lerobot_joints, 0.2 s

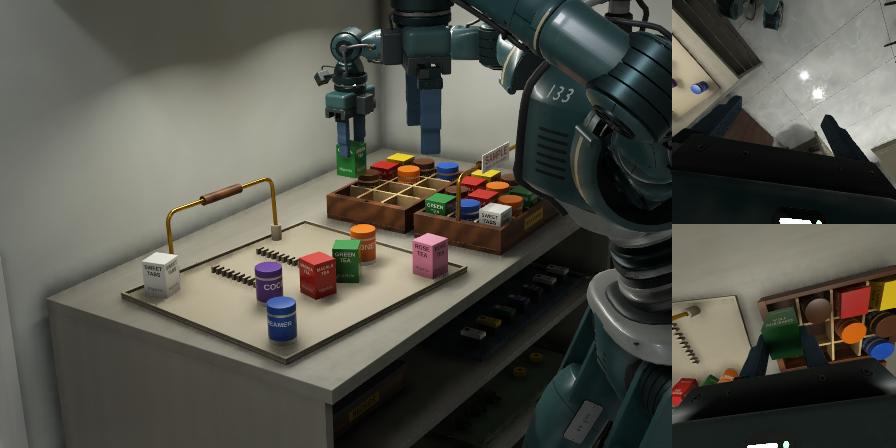R joints 52 89 -55 69 -89 87 18, 347 -662 144, 0 0 -100, -63 -78 0, 41. L joints 148 57 -107 106 -51 111 -128, 334 269 437, 0 0 -100, 0 100 0, 110. Torso joints 434. Base. Camera 505 1489 776, -5 -94 -35, -100 7 -3
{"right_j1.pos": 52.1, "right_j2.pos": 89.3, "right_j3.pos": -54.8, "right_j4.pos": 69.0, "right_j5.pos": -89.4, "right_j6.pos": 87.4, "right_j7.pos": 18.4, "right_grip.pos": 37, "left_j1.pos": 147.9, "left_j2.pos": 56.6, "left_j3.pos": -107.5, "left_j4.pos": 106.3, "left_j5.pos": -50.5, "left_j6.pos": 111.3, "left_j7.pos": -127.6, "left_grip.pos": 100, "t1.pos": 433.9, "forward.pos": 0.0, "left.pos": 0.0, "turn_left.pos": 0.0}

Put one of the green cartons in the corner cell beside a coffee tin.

{"right_j1.pos": 51.6, "right_j2.pos": 89.2, "right_j3.pos": -55.2, "right_j4.pos": 69.2, "right_j5.pos": -89.1, "right_j6.pos": 86.5, "right_j7.pos": 18.7, "right_grip.pos": 29, "left_j1.pos": 147.9, "left_j2.pos": 56.6, "left_j3.pos": -107.5, "left_j4.pos": 106.2, "left_j5.pos": -50.5, "left_j6.pos": 111.3, "left_j7.pos": -127.6, "left_grip.pos": 100, "t1.pos": 433.8, "forward.pos": 0.0, "left.pos": 0.0, "turn_left.pos": 0.0}
